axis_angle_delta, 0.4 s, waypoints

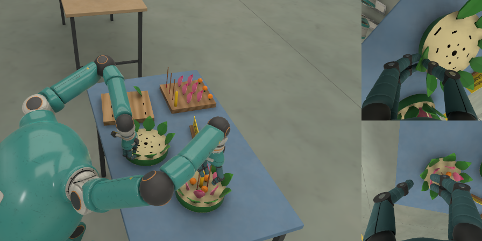R 458 -401 1027, 0 -1 -100, 0 100 -1, 34, tips 0 -26 146, 12 25 147, -12 25 147. L 387 0 847, 24 14 -96, 84 46 28, 2, tips 0 9 145, 12 -9 147, -12 -9 146. Base. Camera -216 -983 2024, 50 57 -65, 79 -61 8

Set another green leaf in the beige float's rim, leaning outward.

right position: 0.0 0.0 0.0; gripper: 3.3; thumb: 0.0 0.0 0.0; index: 0.0 0.0 0.0; middle: 0.0 0.0 0.0
left position: 0.0 0.0 0.0; rotation: -0.33 0.77 -0.54 0.1; gripper: 1.9; thumb: 0.0 0.9 0.0; index: 0.0 -0.8 0.0; middle: 0.0 -0.7 0.0
